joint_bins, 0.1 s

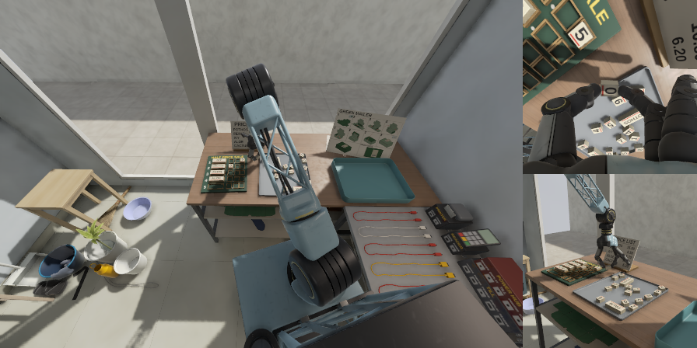R joints -11 53 -19 89 21 40 35, 808 -25 78, 2 -3 -100, 62 -78 4, 29, tips 0 -28 176, 30 115 165, 0 24 178, -30 115 165. Torso joints 562. Camera 13 182 908, 60 -18 -78, -29 -96 0

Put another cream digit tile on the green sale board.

126 126 134 130 121 125 113 23 128 128 128 128 128 128 128 128 128 128 128 128 128
